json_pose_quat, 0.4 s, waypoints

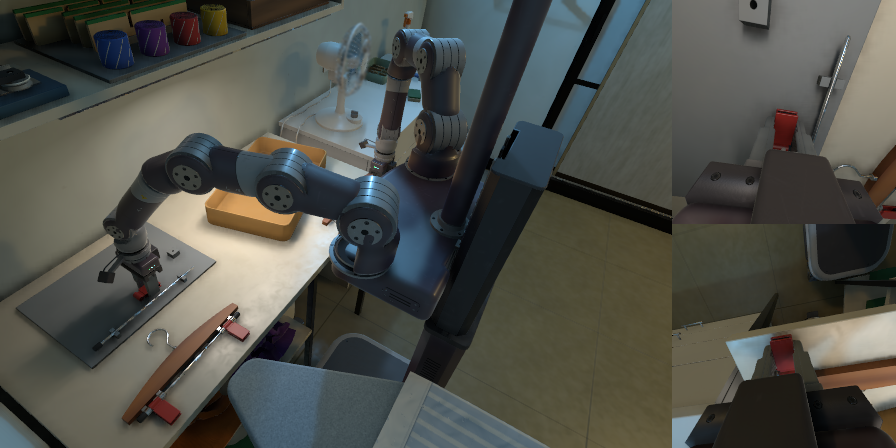R 265 -384 833, 1 -1 -100, 1 100 -1, 27. L 544 369 842, 0 0 -100, -100 2 0, 27. Base. Camera -137 708 1678, 33 -66 -67, -85 -51 8
{"right": {"position": [0.265, -0.384, 0.833], "rotation": [0.005, 0.003, 1.000, -0.004], "gripper": 0.027}, "left": {"position": [0.544, 0.369, 0.842], "rotation": [0.000, -0.699, 0.715, -0.001], "gripper": 0.027}, "base": [0.000, 0.000, 0.000]}

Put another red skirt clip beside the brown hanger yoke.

{"right": {"position": [0.266, -0.385, 0.833], "gripper": 0.000}, "left": {"position": [0.544, 0.368, 0.846], "rotation": [0.000, -0.699, 0.715, 0.001], "gripper": 0.000}}
